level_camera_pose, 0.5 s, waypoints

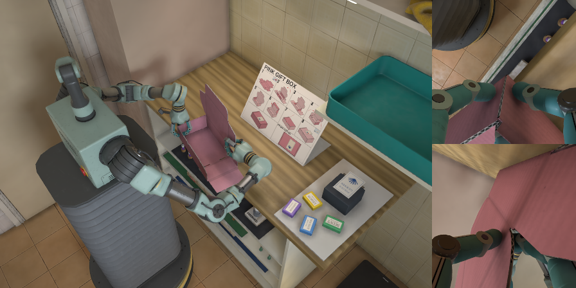R -8 1297 1132, -58 21 79, -81 -10 -57, 0, tips 0 -10 144, 3 4 142, -8 4 144. L -233 1358 1252, -5 100 -8, -28 6 96, 18, tips 0 18 144, 15 -10 143, -12 -8 143. Base. Camera 2191, -4 76 65, 100 5 0
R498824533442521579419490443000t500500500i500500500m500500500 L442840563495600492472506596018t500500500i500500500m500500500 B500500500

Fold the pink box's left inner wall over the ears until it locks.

R498825533442521578419490442009t500518490i484489486m522488484 L440839563500599486476513596000t500483492i481515489m515510492 B500499500
